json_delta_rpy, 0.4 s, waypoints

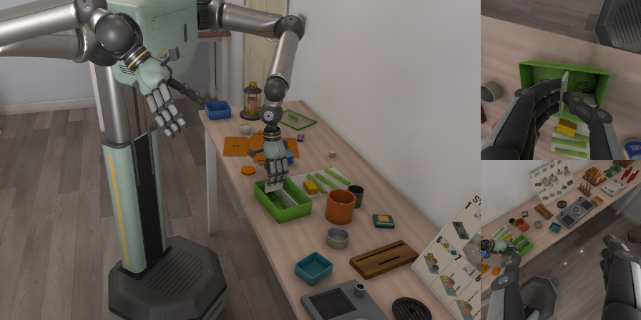R 462 -377 495, 65 20 -73, 24 -97 -5, 126, tips 0 -75 145, 23 74 147, 0 74 147, -23 74 147. L 515 20 106, 16 -12 -98, -80 56 -20, 0, tips 0 10 144, 23 -5 146, 0 -5 146, -23 -6 146. Base. Camera 1017 -1110 903, -42 75 -51, 87 50 1

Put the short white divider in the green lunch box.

{"right": {"position": {"x": -0.1, "y": 0.1, "z": 0.1}, "rotation": {"roll": 0.0, "pitch": 0.1, "yaw": 0.0}}, "left": {"position": {"x": 1.0, "y": 0.3, "z": -13.7}, "rotation": {"roll": -0.9, "pitch": -1.0, "yaw": 0.5}, "thumb": {"thumb_x": 0.0, "thumb_y": -24.4, "thumb_z": -14.8}, "index": {"index_x": 0.0, "index_y": 13.6, "index_z": -6.2}, "middle": {"middle_x": 0.0, "middle_y": 13.7, "middle_z": -6.1}, "ring": {"ring_x": 0.0, "ring_y": 12.2, "ring_z": -5.3}}, "base": {"forward": -0.1, "left": 0.0, "turn_left": 0.0}}
